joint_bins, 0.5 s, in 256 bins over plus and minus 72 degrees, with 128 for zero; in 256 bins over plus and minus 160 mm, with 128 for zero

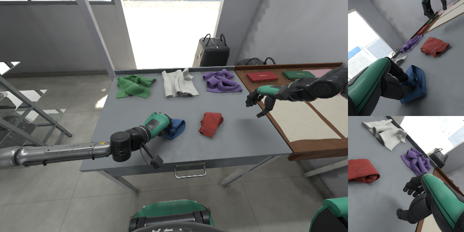R joints 120 97 -117 121 73 -51 19, 457 -369 900, -1 0 -100, 98 18 -1, 45, tips 15 17 124, 21 76 125, 4 76 125, -13 77 121, -28 79 109. L joints 72 51 -99 128 -8 -40 79, 432 -16 834, 35 -32 -88, -66 59 -47, 0, tips 16 -37 124, 18 -54 126, 5 -51 126, -13 -47 122, -28 -49 109. Torso joints 222. Base. Head -5 42. Camera 147 -7 1267, 63 -6 -77, -9 -100 1

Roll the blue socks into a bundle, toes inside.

128 128 128 128 128 128 128 119 128 128 128 128 128 128 128 128 128 128 128 128 128 128 128 128 128 128 128 128 128 128 0 126 144 133 129 113 132 127 117 130 127 118 129 127 121 128 128 128 128 128 128 128
